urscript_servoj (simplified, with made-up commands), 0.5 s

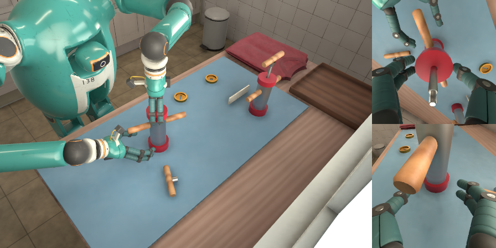R joints 51 72 -58 113 120 -26 34, 446 -104 925, 25 84 -48, 96 -28 0, 87, tips 0 -53 146, 12 51 146, -12 51 146. L joints 104 26 -67 77 -85 97 -160, 470 -44 1042, 0 -1 -100, -60 80 -1, 71, tips 0 45 145, 12 -44 146, -12 -43 146. Torso joints 477. Base. Camera 893 -536 1683, -36 57 -73, 82 57 4
right: servoj([0.8845, 1.2502, -1.0067, 1.9716, 2.1003, -0.4496, 0.6017])
right: rq_move(79)
right: set_thumb([0.000, -0.053, 0.146])
right: set_index([0.012, 0.051, 0.146])
right: set_middle([-0.012, 0.051, 0.146])
left: servoj([1.8194, 0.4574, -1.1761, 1.3384, -1.4824, 1.6979, -2.7946])
left: rq_move(112)
left: set_thumb([0.000, 0.045, 0.145])
left: set_index([0.012, -0.044, 0.146])
left: set_middle([-0.012, -0.043, 0.146])
set_torso([0.477])
set_base([0.000, 0.000, 0.0000])

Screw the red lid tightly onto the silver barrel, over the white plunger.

right: servoj([0.8827, 1.2479, -1.0077, 1.9692, 2.1004, -0.4502, 0.6003])
right: set_index([0.012, 0.052, 0.146])
right: set_middle([-0.012, 0.052, 0.146])
left: servoj([1.8340, 0.4696, -1.2054, 1.3471, -1.4631, 1.6714, -1.6874])
left: rq_move(97)
left: set_thumb([0.000, 0.048, 0.145])
left: set_index([0.012, -0.047, 0.146])
left: set_middle([-0.012, -0.047, 0.146])
set_base([0.000, 0.000, 0.0001])
